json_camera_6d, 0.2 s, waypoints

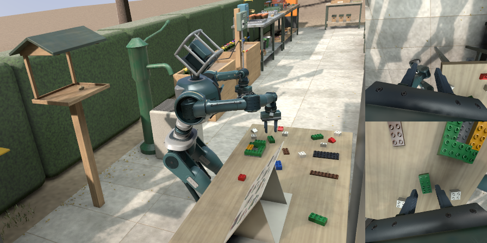R 529 54 1966, 10 92 38, -99 11 1, 45. L 427 -133 2289, 9 92 38, 74 19 -64, 45. Base. Camera 917, -10 -92 -38
{"right": {"position": [0.529, 0.054, 1.966], "rotation": [0.033, 0.375, -0.926, -0.994, 0.110, 0.009], "gripper": 0.045}, "left": {"position": [0.427, -0.133, 2.289], "rotation": [0.663, -0.338, 0.668, 0.744, 0.190, -0.641], "gripper": 0.045}, "base": [0.000, 0.000, 0.000]}

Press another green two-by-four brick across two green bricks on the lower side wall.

{"right": {"position": [0.533, 0.059, 1.970], "rotation": [-0.008, 0.381, -0.925, -0.995, 0.092, 0.047], "gripper": 0.045}, "left": {"position": [0.427, -0.132, 2.289], "rotation": [0.663, -0.338, 0.669, 0.744, 0.189, -0.641], "gripper": 0.045}, "base": [0.000, 0.000, 0.000]}
